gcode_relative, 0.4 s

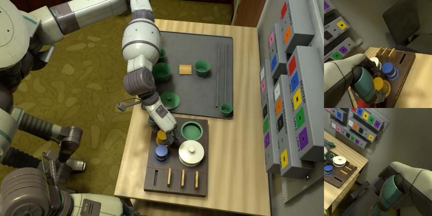R 576 -395 321, 0 0 -100, 100 0 0, 119, tips 21 -14 152, 30 130 154, 6 130 155. L 666 -27 86, 1 0 -100, -86 51 -1, 48, tips 21 -21 153, 34 -88 154, 9 -91 155. Base. Camera 727 -524 1060, -7 54 -84, 99 12 -1

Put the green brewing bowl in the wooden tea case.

T2 G91 G1 X0.0 Y0.0 Z0.5 A0.0 B0.0 C0.0 S56.8
T2 M100 (thumb) -0.1 -3.2 0.0
T2 M100 (index) 0.0 -2.7 0.0
